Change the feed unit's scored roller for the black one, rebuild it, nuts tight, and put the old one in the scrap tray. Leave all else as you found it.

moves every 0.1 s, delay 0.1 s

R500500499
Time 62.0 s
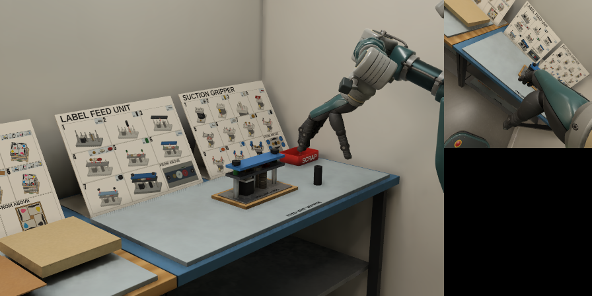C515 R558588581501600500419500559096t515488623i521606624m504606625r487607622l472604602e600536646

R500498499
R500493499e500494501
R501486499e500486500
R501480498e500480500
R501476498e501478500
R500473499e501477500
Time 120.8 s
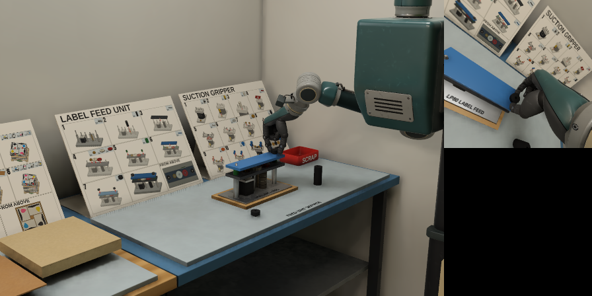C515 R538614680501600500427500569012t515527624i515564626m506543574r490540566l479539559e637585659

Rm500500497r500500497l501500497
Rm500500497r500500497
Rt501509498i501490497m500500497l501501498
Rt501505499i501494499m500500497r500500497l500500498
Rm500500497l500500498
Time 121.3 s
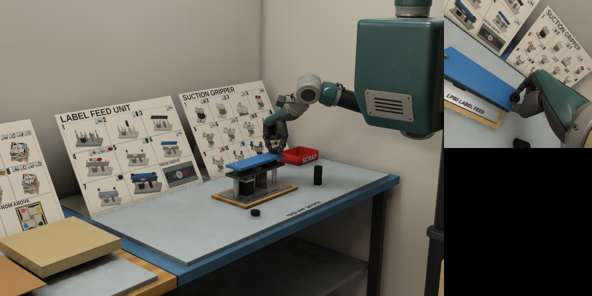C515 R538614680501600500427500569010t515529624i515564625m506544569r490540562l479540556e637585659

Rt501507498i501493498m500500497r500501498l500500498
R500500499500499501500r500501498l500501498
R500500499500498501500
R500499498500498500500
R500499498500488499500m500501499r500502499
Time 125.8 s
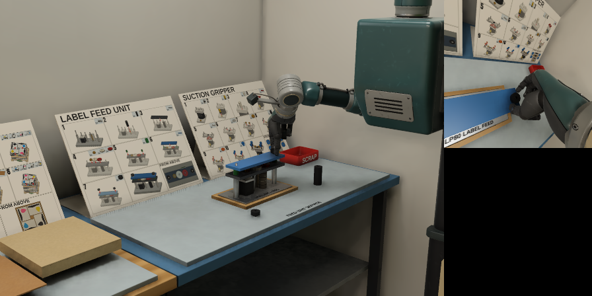C515 R538614680500600500489500599019t515523624i515571625m506543574r490540566l478539559e623577666

Rt500505500i500495500
R501499499500499500500
R501499499500498500500i500495500
R502500499t500504500i500495500
R501500499500499500500t500499500i500495500
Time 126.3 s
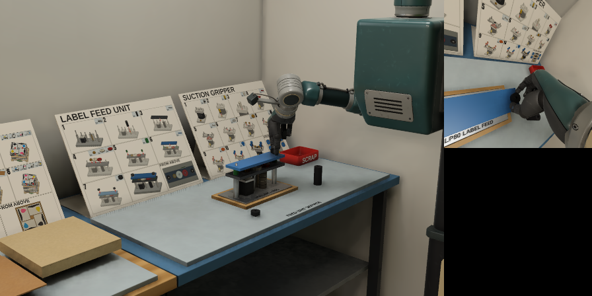C515 R538614679500600500487500599012t515527624i515566626m507543574r490540566l478539559e624576666

R501500499500498500500t500501500i500498500
Rt500507498i501493498m500500499r500500499
R501500498500495499500t501514496i502488496m500500497r500500497l501501497
R500499498500476499500t501516495i502485495
R500499498500456500500m500500497r500500497e539477510
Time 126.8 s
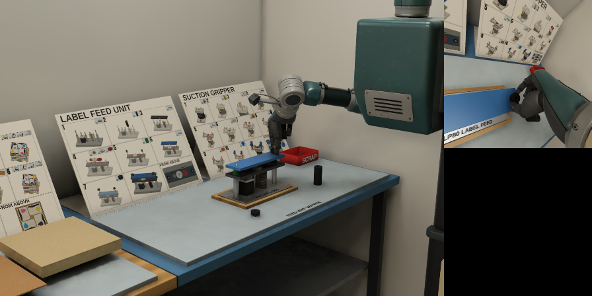C515 R538614680501600500480500598010t516529624i516564625m507544572r490540564l479539558e628575668

R500498498501445500500t500515496i502485495m500500497r500500497l501501498
R500498497501443500500m500500497l501501498
R500498497500446501500i503484495m500500497r500500497l500500498e529469508
R500498497499449501500m500500497l500500498e517461512
R499498497499454501500m500500497r500501497l500500498e506461513
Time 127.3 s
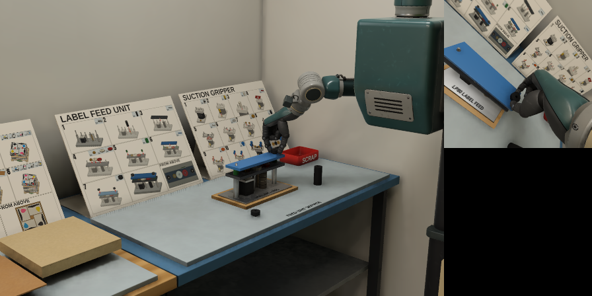C515 R538615680501600500413501548008t516531624i515565625m507544568r490540561l479540555e643563672

R500498498500458501500e497472510
R500498498500461500500t501513496m500500497r500501498l500501498
R500499498500461500500
R500499498500458500500i502482494m500501498r500501498
R500498498500455500500
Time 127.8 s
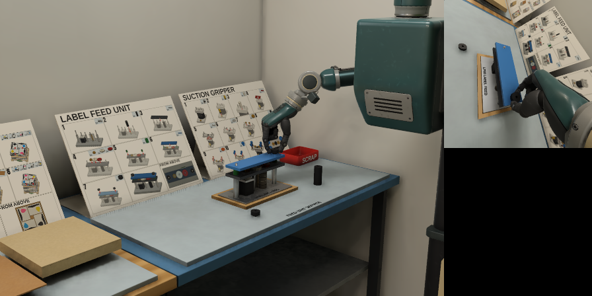C515 R538615680501600501405501468009t515531624i515565626m507544564r490541557l478541551e639553676

R500499498500450500500
R500499498500445500500
R500499497500443500500e444500501
R500499497501442499500
R501500498501442499500
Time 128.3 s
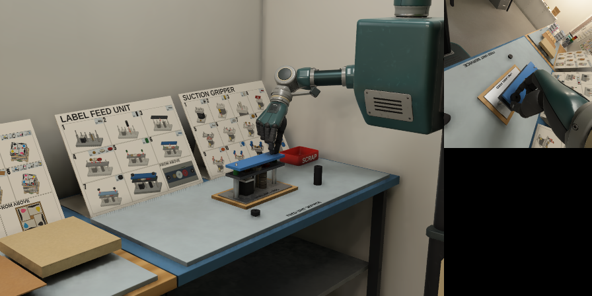C515 R538614680500600500470499405010t515530624i515563625m507545563r490542556l478541551e615554676

R501500498501446499500t501511497i502488496r500501500
R501499498501467499500t500504499i501496499
R501500498501493499500t499500500i500501500r500499500
R502500499501523500500t499500500i500502500r500499500e516501505
R501500499500545500500t499499500i500502500
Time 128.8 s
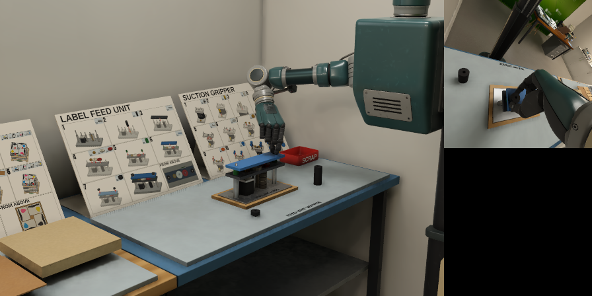C515 R538614679500600500528500404012t516528624i515564625m507545563r490543556l478541551e602553674

R501499500500556500500t500499500i500503500
R501499499500558500500t501496500i500505500m500500502r500500501l500499501e556503503
R500498499500558501500m500499506r500498503l501498503
R500498499499557501500t500498500m500498507r500499506l500498505
R500498499499553501500m499499507r500499504
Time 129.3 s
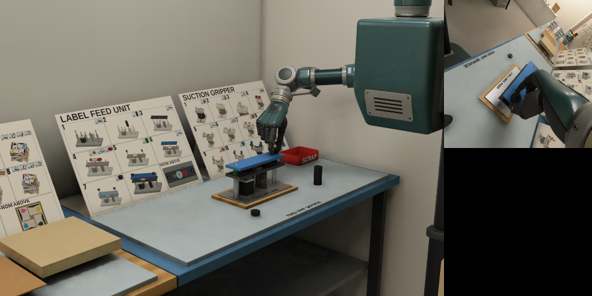C515 R538614680501600500433501426019t515523624i515570625m507544567r491541558l479540553e631554677

R500499498500548501500m499500505r500500503l500500502e534489498
R499499498501545501500m500500502r500500502l501500502
R499499498500542501500m500501502e519496497
R500499497500539501500r499500502l500500502e514512493
R500500497500541501500r499500502l500500502e509527489
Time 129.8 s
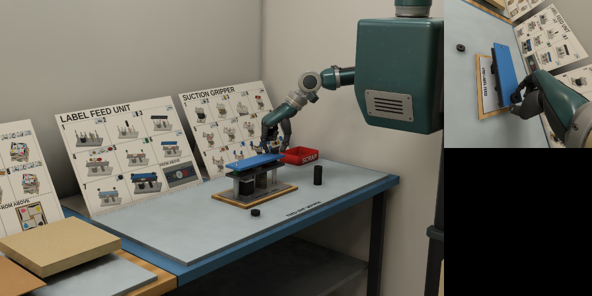C515 R538614679502600500400502499019t515524624i515571625m506543573r491540563l479539557e643553675

R500499498500545501500m500500501r500500502e501538486
R500499499500550501500t500504500i500497500r500500502
R500500500501554500500t500505500i500495500
R500500500501557500500t500505500
R500500499500558500500t500504500i500495500
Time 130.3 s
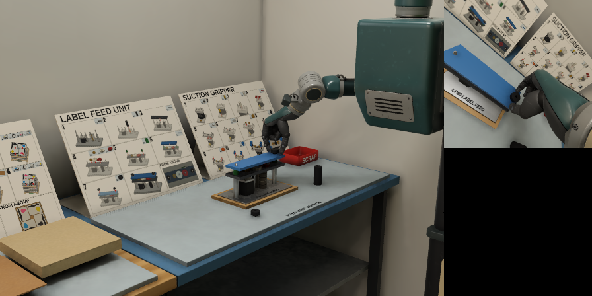C515 R538614680500600500434500575013t515527624i515568625m506543574r490540566l479539559e636570670

R500500498500551500500t500499500i500495500
R500500498500532499500i500495500
Rt501503499i500498499
R501499498500500499500t501510498i501493498m500500499r500500499l500500499
R501499498500490499500t502516496i502488496m500500497r500500497l501500497
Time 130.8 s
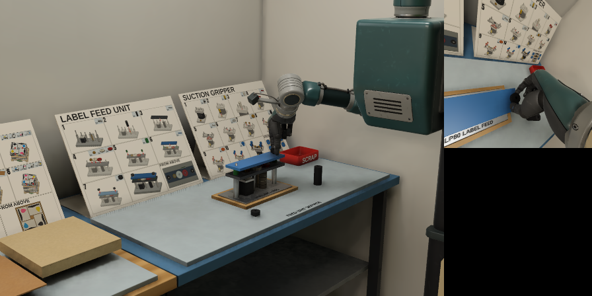C515 R538614680499600500488500599012t515527624i515564626m506543574r490540566l479539559e624577666

R500499498501470499500t501517495i502485495
R500499498501452499500i502484495m500500497r500500497l501501497
R500499498500443500500m500500497r500500497l501500497e545470510
R500498498500443500500t500514496i502485495m500500497l500500498
R500498498500446500500m500500497r500500497l500500498e526466510
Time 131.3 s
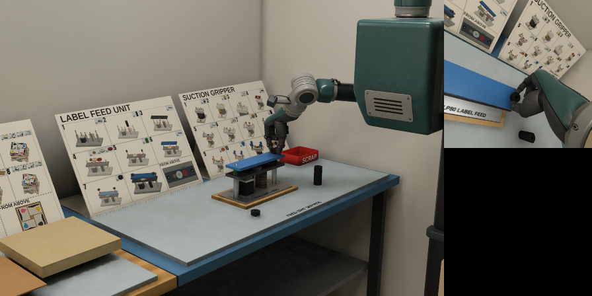C515 R538614680501600500427501569009t516530624i515564625m506544570r490540561l479539555e641566671

R500499497500450501500e514461513
R500498497499454501500m500500497r500501497l500501498e504462513
R500498498500458501500
R500498498500460501500m500500497r500501498l500501498e490491505
R500498498500459500500i503483494m500500497r500501498
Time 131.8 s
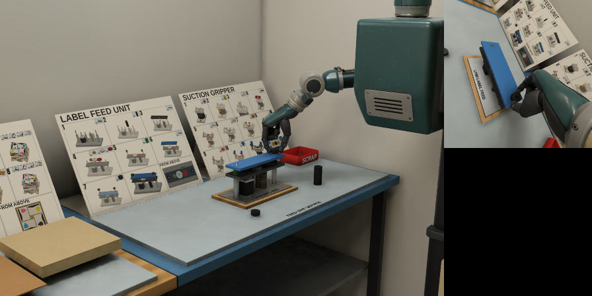C515 R538615680501600500400501499009t515531624i515565625m507544566r490541558l479540552e643553675

R500498498500457500500
R500499498499453500500t500511497i503485496m500501498r499501499l500501499
R500499498500448500500t500507498i502490497r499502499
R500499498500444500500t499505499i501492498m500501500l500501500e449503502
R500499498501443500500t500505499m500500501r500501501
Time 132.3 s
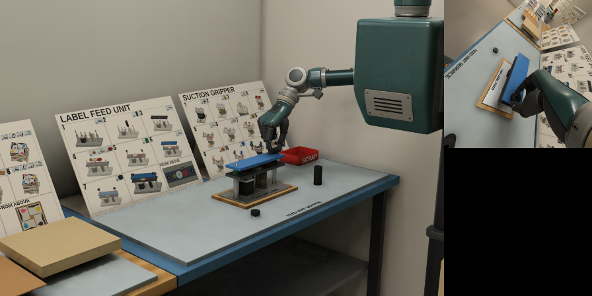C515 R538614680500600500440500420010t514530624i516564625m507545562r490543556l478542551e624555677

R500499498501442500500r500500501l501500501
R500500498501442499500t500508498i501491498m500500501
R500500498501451499500t500510497i502490497e452492493
R500500498501472499500t500512497i502488497r500500499
Rt500514496i502487496
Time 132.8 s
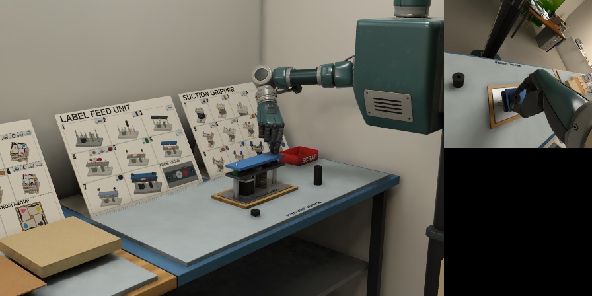C515 R538614679500600499529499404010t515529624i515563625m507545563r490543557l478542551e602553674

R501500499t500515496i502486496m500500499
Rt499511497i501490497l500500499
Rt499507498i501494498
Rt499506499i501495499m500500501l501500500
R501500498500502500500t500503500i501497500l500500501
R501500498500505500500t501500500i500499500m500500501
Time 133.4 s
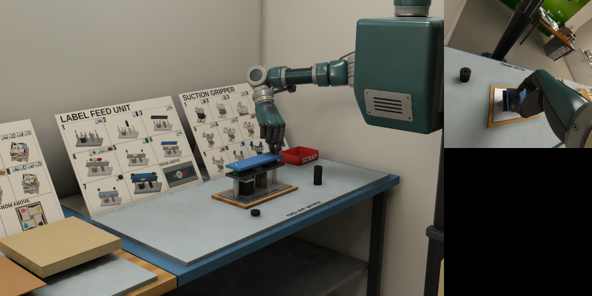C515 R538614680500600500531500405011t515529624i515564625m507545563r490543556l479542551e601553674

R501500499500521500500t500499500i500501500m500500499
R500500499500541500500t500499500i500502500m500500499
R501499500500554500500t500498500i500502500e548504507
R502498499500557500500t501496500i500504500m500500501r500500501
R501498499500558501500i500505500m500499505r500499502l500500502
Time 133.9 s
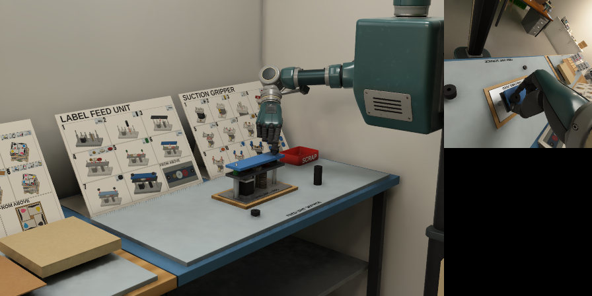C515 R538614680501600500472501404015t514526625i515566626m507545563r490543556l478542551e620555677

R500498498500558501500m500498507r500498506l501498505
R500498498500553502500i500501500m500499507r500499504l501499503
R499498498500547502500m500500506l501498505e535490498
R499499499500543501500m499501504r500500502
R500499498500541501500
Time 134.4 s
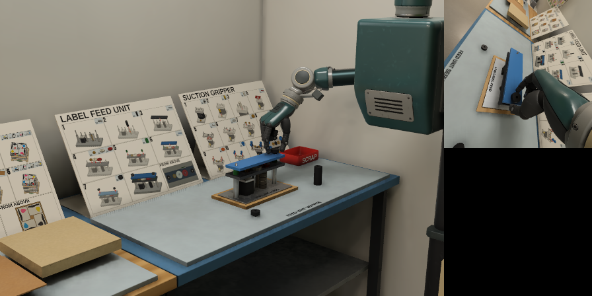C515 R538614680501600500406501466019t515523625i515570626m507543572r490541561l479540557e640552676

R500499497500539501500m500500502r500500502l500500502e515508494
R500499497499540501500r500500502e509524490
R500500498500544501500m500500501r500500502e502537486
R500500499500549500500t500503500i499497500r500499502e493538486
R500500500500553500500t500506500i500495500
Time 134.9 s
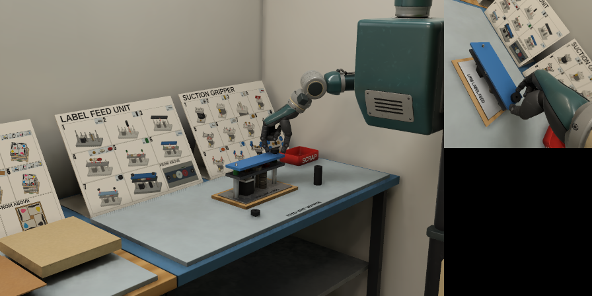C515 R538614679500600500408500539019t515523625i515570626m506543574r490541565l478539560e643564671

R500500500500556500500t500506500i500494500
R500501499500558500500t500506500i500494500
R501500499500556500500t500505500i500499500
R501500498501538499500t501505498i501495498
R501500498501518498500t502511496i501489496m500500497r500501498l501500497
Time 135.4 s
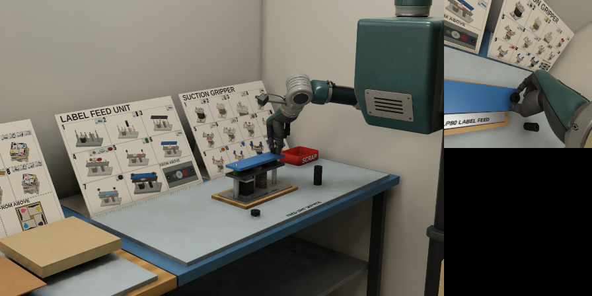C515 R538614679499600500480500598011t514529625i515565626m506543574r490540566l478539560e626578665

R501500499500503498500t503516495i502483495r500500497
R500499499500495499500i502485495m500500497r500500497
R500499498500476499500t503515496i502486496m500500497r500500497l501500497
R500499498500456499500m500500497r500500497e539477512
R500499498500445500500m500500497
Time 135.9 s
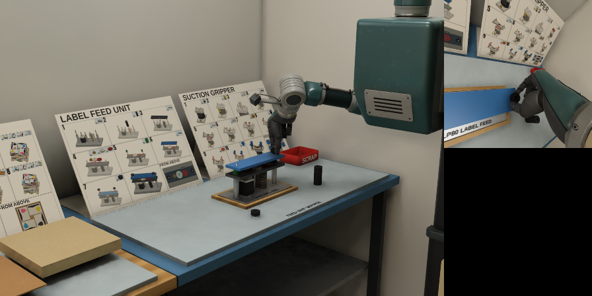C515 R538614680501600500466500594009t515530624i515564625m506544570r490540562l479539556e632574668

R500498498500443500500m500500497r500500497l500500498
R499498497500445500500e529469509
R499499496500449500500t499513496i502484495m500500497r500501497l500501498e517463512
R499499496499453501500e507459514
R500498497499457501500i503484495m500500497l500501499e499469511
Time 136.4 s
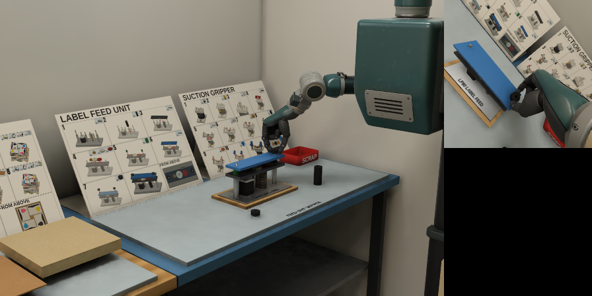C515 R538614680502600501403501526008t515531624i515565625m506544566r490541558l479540553e644556674

R500498498500460501500
R500499498500459500500t502513496m500501498r499501499l500501499
R500499497499457500500
R500499497499455500500
R500499497500450500500r500502499
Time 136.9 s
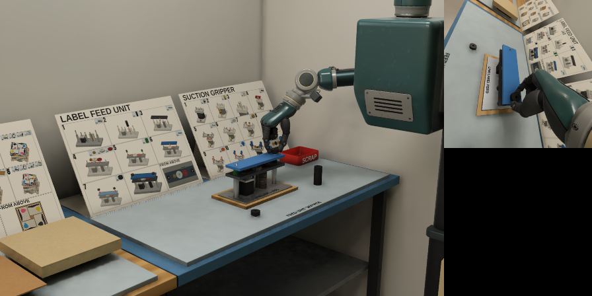C515 R538614680500600500412500453009t515531624i515564625m506545563r490542556l478541551e635555676

R501499497501445499500e451503503
R501499497501443499500
R501500497501442499500
R501500497501442499500
R501500498501447499500t502511497i501489497e449492493
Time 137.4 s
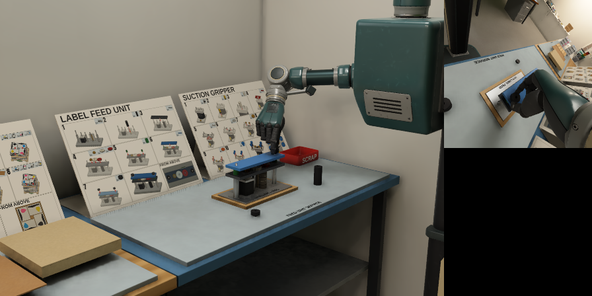C515 R538614679499600500491500400010t514529624i516563625m506545563r490543556l478541551e609555675

R501500499501468499500t500504499i500497499
R501500499501493499500t499500500i500501500
R502500499501523499500t499500500i501502500
R502500500500545500500t499499500i500502500
R502499500500555500500t500499500i500503500e550505506
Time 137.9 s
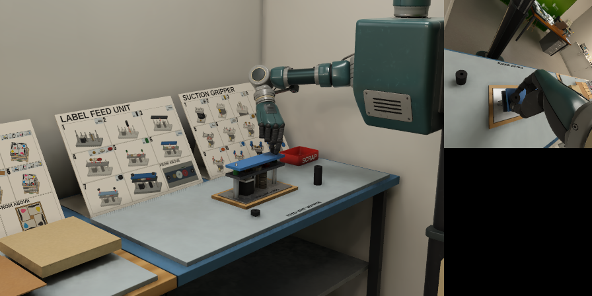C515 R538614679500600500508500400013t514527624i516565625m506545563r490543556l478541551e610555675

R501498499500557500500t501496500i500505500m500500502r500499501l500499501
R499498499500558501500i500504500m500499506r500499502l501498503
R499499499500558501500m500498507r500498506l500498505
R499498499500553502500m500499507r500499504l500499503e544493497
R500498498500547502500m500500506r500497504l500500502
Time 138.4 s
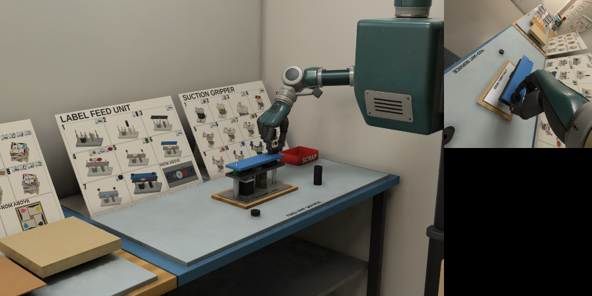C515 R539614680502600500420502440019t514523624i515571625m506543569r490541560l478539555e636555676

R500499498500543501500r500498503l501500502
R500500498499541501500i500499500r500499503
R499499498500539501500e513509494
R500499497500540501500r500500502l500500502e508526489
R500499497500545501500r500500502e500539485
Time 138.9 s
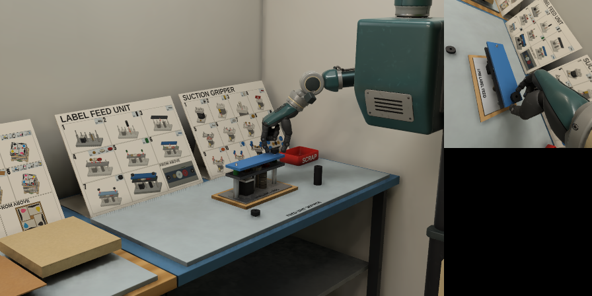C515 R539614679501600500401501511019t514523624i516570625m506543574r490539564l479539557e644557673

R500499499500550501500t501504500i500497500r500501502l500500502
R500500500501554500500t501505500i500496500r500501501
R499500500501556500500t500505500i499495500
R499500499500557500500t500505500i500495500
R500500498500553500500t500502500i500501500
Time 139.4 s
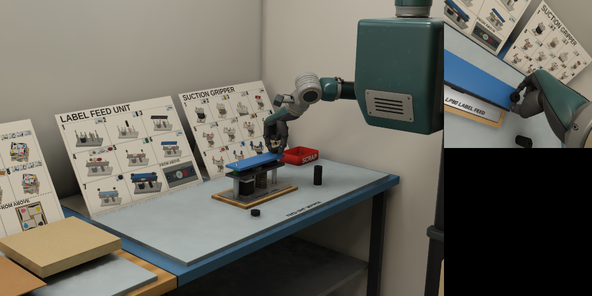C515 R538614680500600500449500586013t515527625i515566625m506543574r490540566l478539560e632574668

R501500498500535499500t501506499i501495499r500500499l500500499
R501500498500515499500t502511497i501490497m500500497r500500497l501500497
R501500499500501499500t502515495i502485495
R501500499500491499500m500500497r500500497l501501497
R500499499501472499500t502516495i502486496m500500497r500500497l501500498
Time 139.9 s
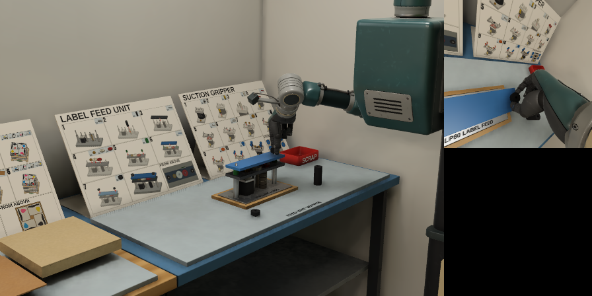C515 R538614680500600500486500599009t515529624i516564625m507543571r490540564l479539557e625578665

R500499498501453499500m500500497r500500497l500500498
R500498498500444500500m500500497r500500497l500500498
R500498498500443500500t500515496m500500497r500500497l500500498e538468510
R499498498500446500500e527465511
R499498497500449500500t499514496i502484495m500500497r500501498l500501498e515460514
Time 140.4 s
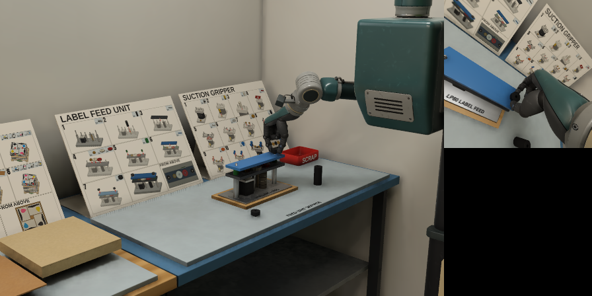C515 R539614680501600500416501555008t516531624i515565625m507544567r490540559l479540554e643564671

R499498497499454501500e505459515
R500498498499458501500
R500498498500460501500m500501498r499501499l500501499
R500499498500458500500
R500498498500456500500
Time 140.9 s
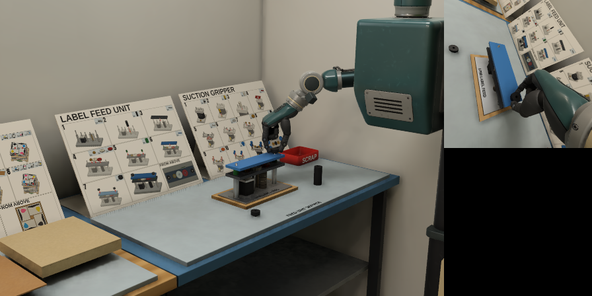C515 R538614680501600501401501486009t515531624i515565625m507544564r490541557l478541552e643554675

R500499498500453500500r500501499
R500499498500448500500
R500499498500444500500e447502503
R500500497500442499500
R500499497501442499500
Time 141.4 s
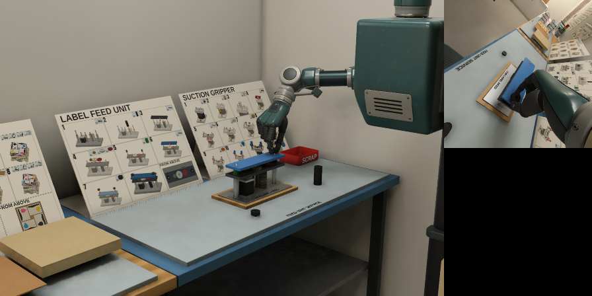C515 R538614680500600500448500415009t514531624i515564625m507545563r490542556l478541551e624557676

R500500497501442499500
R501500498501451499500e454490494
R501499498501472499500
hold
hold
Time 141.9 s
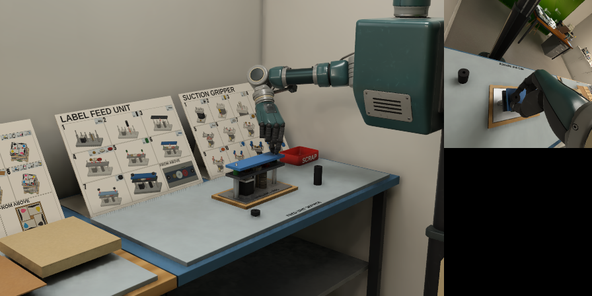C515 R538614679500600499531499405010t515530624i515563625m507545563r490542556l478541551e602553674

R501500498501502500500t500514496i502488496r500501499
R500500498501507500500t500506499i501495499
R501500499500526500500t501500500i500501500r500499500
R501499499500545500500t501499500i500501500r500499500
R501499499500555500500t501499500i500502500
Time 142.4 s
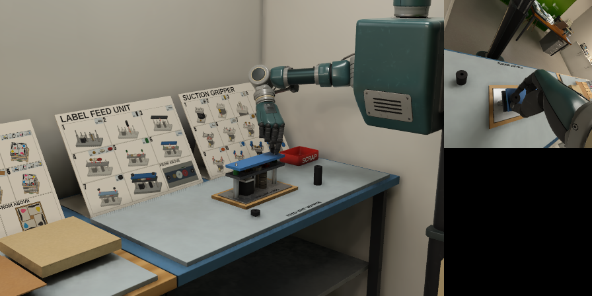C515 R538614679500600500507500400012t514528625i515565625m507545563r490542556l478541551e610555675

R501499499500557501500t501498500i500502500e554504503
R500499499500558501500t501496500i500504500m500500501r500500501
R500498499500557501500i500504500m500499505r500499504l501498503
R500498499499552502500m500499506l500498505
R500498499500546502500m500500506r500499507l500498504e534491498
